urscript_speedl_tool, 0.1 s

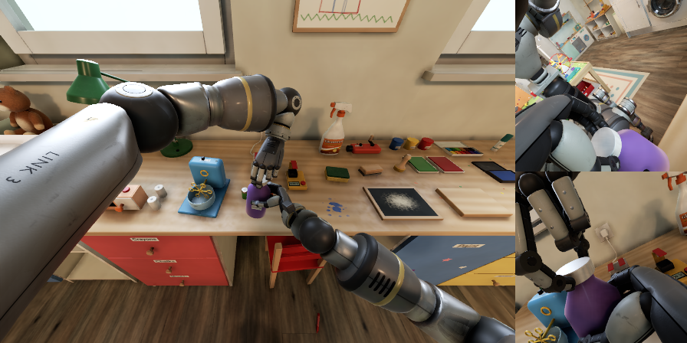R 1 396 331, -88 34 33, 35 0 94, 50, tips 13 10 104, 17 73 105, 3 72 105, -11 72 102, -23 73 92. L 8 331 335, -9 100 -2, 36 5 93, 31, tips 12 -19 104, 20 -62 105, 4 -63 105, -8 -34 52, -18 -33 48. Camera 552, 0 67 74, 100 0 0

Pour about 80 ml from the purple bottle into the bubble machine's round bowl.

speedl(in_tool([0.000, 0.000, 0.000, 0.00, 0.00, 0.00]), a=5) # right
rq_move(142) # right
set_thumb([0.000, 0.000, 0.000]) # right
set_index([0.000, 0.000, 0.000]) # right
set_middle([0.000, 0.000, 0.000]) # right
set_ring([0.000, 0.000, 0.000]) # right
set_little([0.000, 0.000, 0.000]) # right
speedl(in_tool([0.001, 0.011, 0.006, 0.02, 0.05, -1.75]), a=5) # left
rq_move(206) # left
set_thumb([0.000, 0.000, 0.000]) # left
set_index([0.000, 0.000, 0.000]) # left
set_middle([0.000, 0.000, 0.000]) # left
set_ring([-0.001, 0.001, -0.014]) # left
set_little([0.000, 0.000, 0.000]) # left
